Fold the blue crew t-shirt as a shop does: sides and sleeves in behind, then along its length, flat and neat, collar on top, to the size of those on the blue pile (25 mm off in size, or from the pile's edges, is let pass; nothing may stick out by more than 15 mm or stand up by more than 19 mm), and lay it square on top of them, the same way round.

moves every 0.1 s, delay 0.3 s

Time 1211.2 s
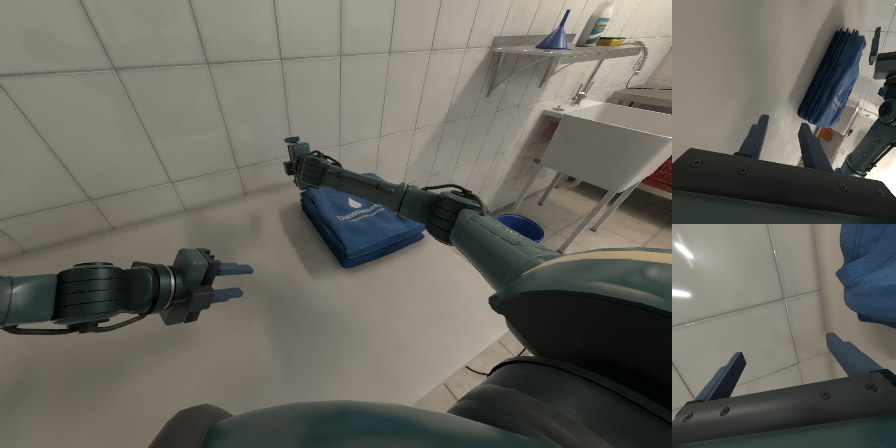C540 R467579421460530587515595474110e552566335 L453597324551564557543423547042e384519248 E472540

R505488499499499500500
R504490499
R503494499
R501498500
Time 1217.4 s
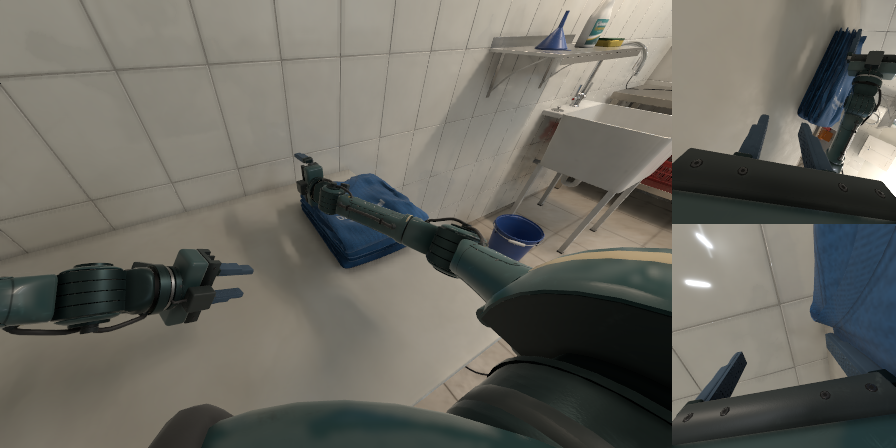C540 R471592425453514587507599488109e554580329 L453597324551564557543423547042e383520248 E472540

hold
hold
R500499500
R501496500
R501492500
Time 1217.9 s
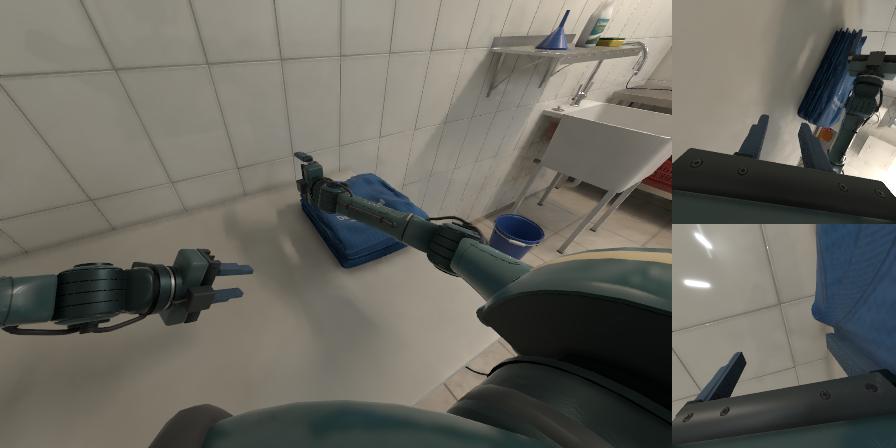C540 R471592424453514587507599488109e554580329 L453597324551564557543423547042e383519248 E472540

R501488500
R500485500
R500485500499500500500
R502486500498500499500
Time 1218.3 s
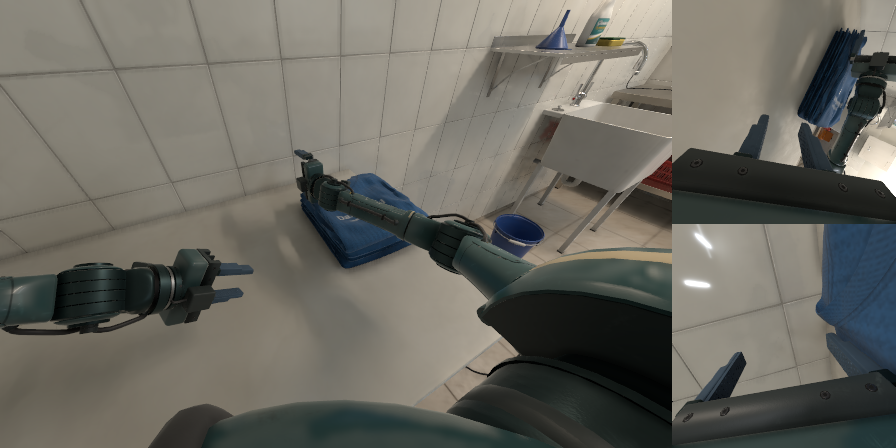C540 R471589424453514587507599488110e555578329 L453597324551564557543423548042e383519248 E472540

R502485501497500499500
R503485501496500498500
R504485502496500498500
R505486502496500498500
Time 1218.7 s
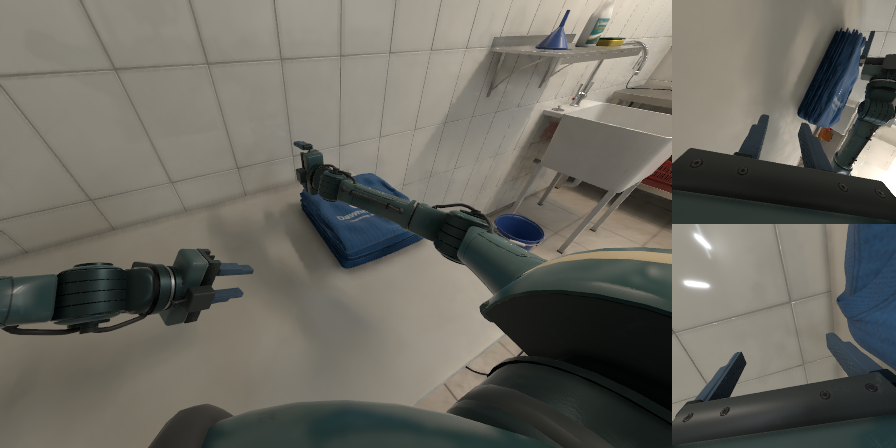C540 R472582424453517587508599485110e557573332 L453597324551564557543423547042e383519248 E472540

R506487502496500498500
R506488502497500498500
R506490502497500498500
R504492502
